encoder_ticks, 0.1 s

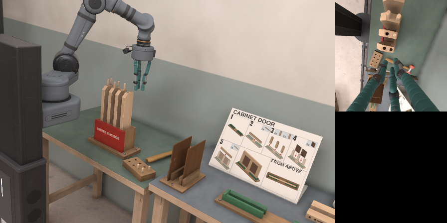R joints -33 70 15 100 -22 77 -24, 457 -114 1073, 0 0 -100, 57 82 0, 22. Torso joints 789. Base. Camera -655 -1073 1503, 77 54 -34, 60 -79 12
1668,2848,2219,3185,1801,2926,1777,22,789,0,0,2048

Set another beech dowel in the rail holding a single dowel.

1624,2959,2276,3224,1842,2806,1768,22,791,0,0,2048
